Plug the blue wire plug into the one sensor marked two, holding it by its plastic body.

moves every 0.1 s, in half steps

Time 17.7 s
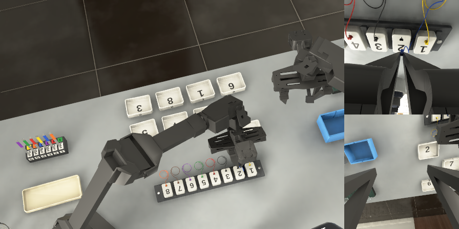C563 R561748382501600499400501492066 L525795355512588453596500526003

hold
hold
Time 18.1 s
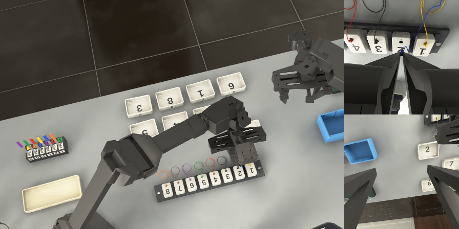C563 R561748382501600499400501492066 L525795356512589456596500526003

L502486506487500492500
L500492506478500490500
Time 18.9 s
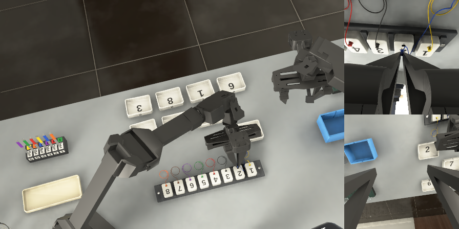C563 R561748382501600499400501492066 L524797356517577438596500527003

hold
hold
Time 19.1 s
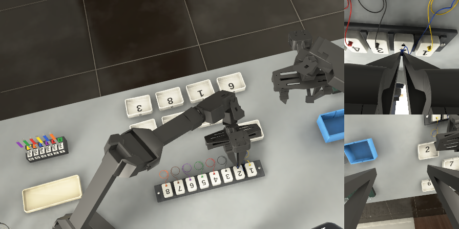C563 R561748382501600499400501492066 L524797356517577438596500527003

L509492503503500495500
L511496503505500496500
L508502500
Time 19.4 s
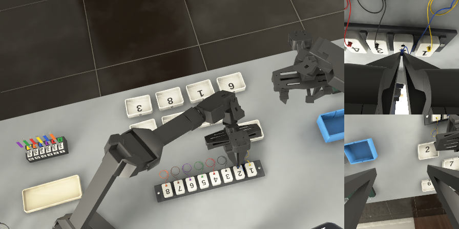C563 R561748382501600499400501492066 L524797356517577438596500527003

L505506496504502499500
hold
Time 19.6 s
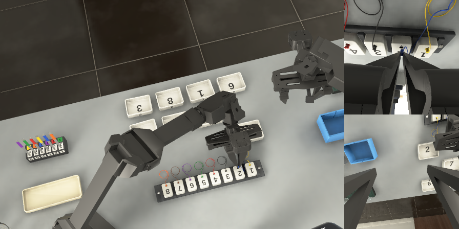C563 R561748382501600499400501492066 L525798356518577439596499527003

hold
hold
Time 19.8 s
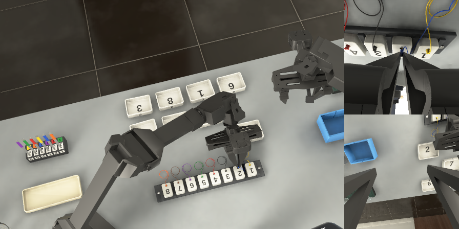C563 R561748382501600499400501492066 L525798356517577439596499527003

hold
L501500497500500500500
L503502495
L503504495
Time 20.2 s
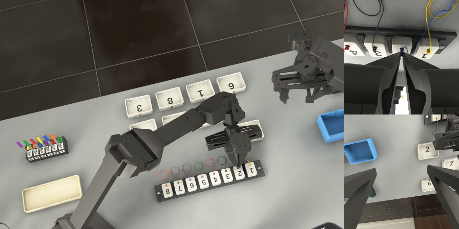C563 R561748382501600499400501492066 L525798356517577439596500527003

L503506495501500502500
L501508496
L501508496
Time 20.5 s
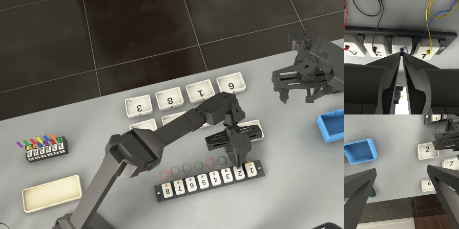C563 R561748382501600499400501492066 L525798356517578439596500527003

L501508496
hold
hold
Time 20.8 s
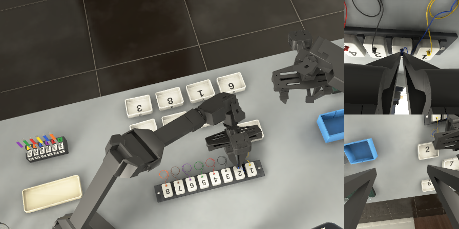C563 R561748382501600499400501492066 L525799356517578439596500527003

L500504500500498500500
L499502503
L497500505
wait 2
L499502504
hold
L497506505
hold
L497508505
hold
L497508505502500499500
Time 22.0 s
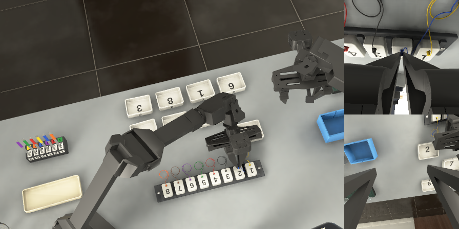C563 R561748382501600499400501492066 L525799356517577439596500527003

hold
L499506503
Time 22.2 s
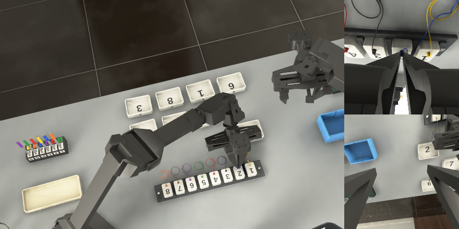C563 R561748382501600499400501492066 L525799356518577439596499527003

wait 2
L499506503
L499508503
L499510503
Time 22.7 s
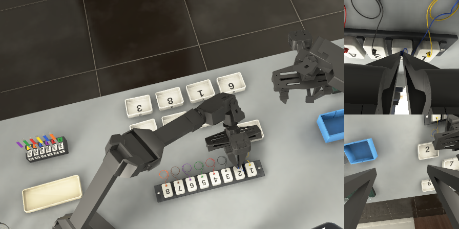C563 R561748382501600499400501492066 L525799356518577439596499527003

L499512503
hold
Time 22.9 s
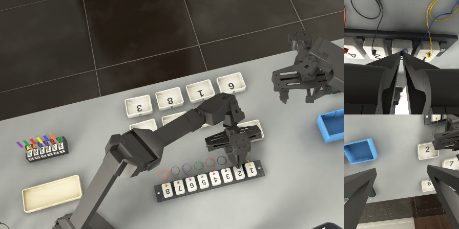C563 R561748382501600499400501492066 L525799356518577439596499527003

L499514503
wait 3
L499514503501500502519
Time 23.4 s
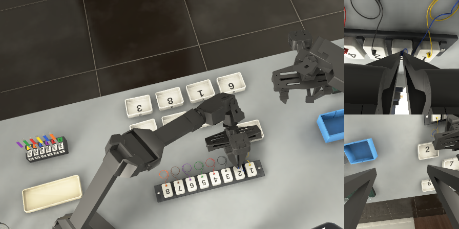C563 R561748382501600499400501492066 L525799356518577439596499527003

hold
L497514503501500502500
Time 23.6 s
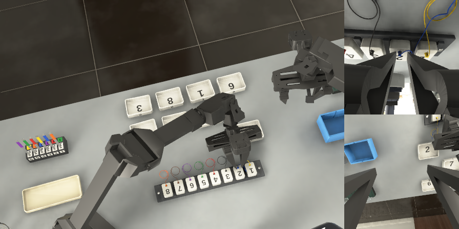C563 R561748382501600499400501492066 L525799357519577439596498528019

hold
L492514500
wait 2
L492512500
L492498500
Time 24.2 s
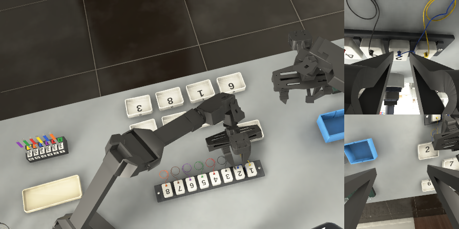C563 R561748382501600499400501492066 L525799357519577439596498528021

L492476500501502504500
L492448500508502506500
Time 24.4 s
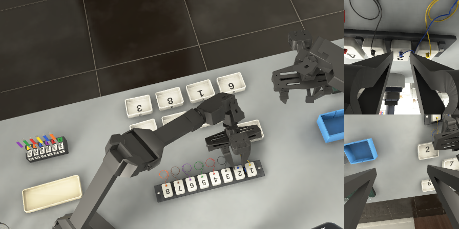C563 R561748382501600499400501492066 L524799356517577439596500528022

L497416503519500507500
L504384505533500504500
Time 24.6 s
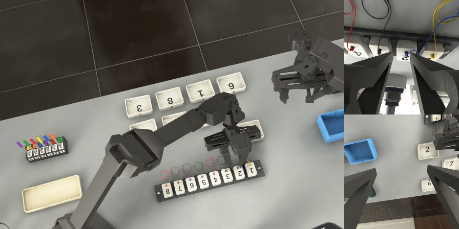C563 R561748382501600499400501492066 L523798356513580441596505528022

L511356507542502501500
L511354509546504500500
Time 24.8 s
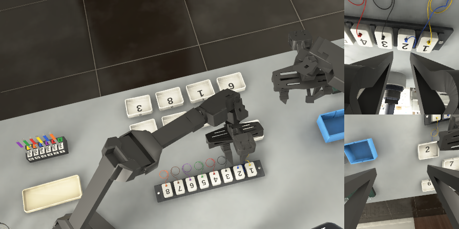C563 R561748382501600499400501492066 L523792357511584447596505528022

L509368508546504500500
L506388506540502500500
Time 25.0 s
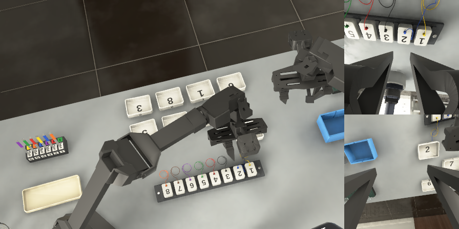C563 R561748382501600499400501492066 L524784358507591458596505527022

L505404503532502496500
L505420503524502495500
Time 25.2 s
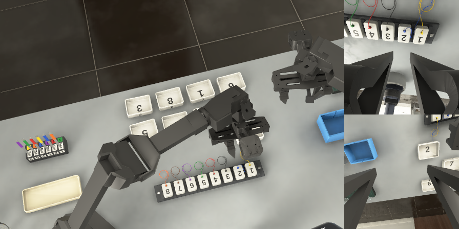C563 R561748382501600499400501492066 L524781358506593464596505527022

L503432501
hold
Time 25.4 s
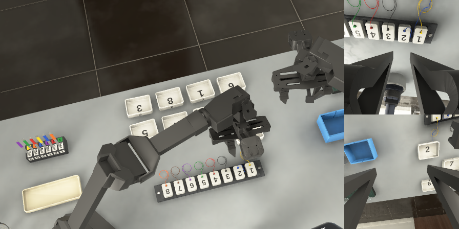C563 R561748382501600499400501492066 L524779358505594467596505527022

hold
L504448501
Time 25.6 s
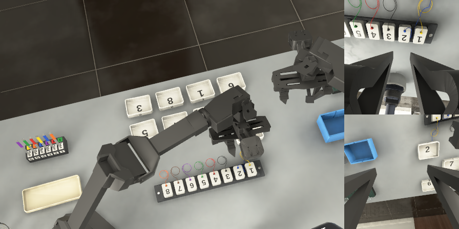C563 R561748382501600499400501492066 L524779358504594467596505527022

hold
hold
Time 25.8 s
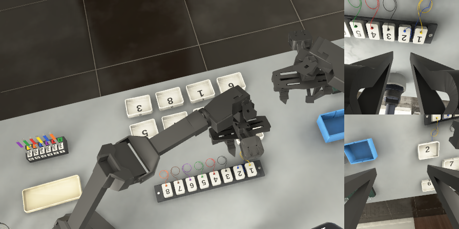C563 R561748382501600499400501492066 L524779358505594467596505527022

hold
hold
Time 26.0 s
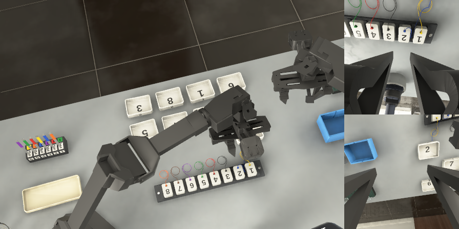C563 R561748382501600499400501492066 L524779358505594467596505527022

hold
hold
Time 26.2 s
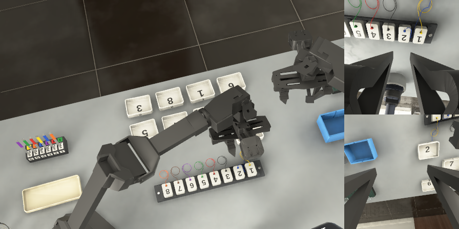C563 R561748382501600499400501492066 L524779358505594467596505527022

done
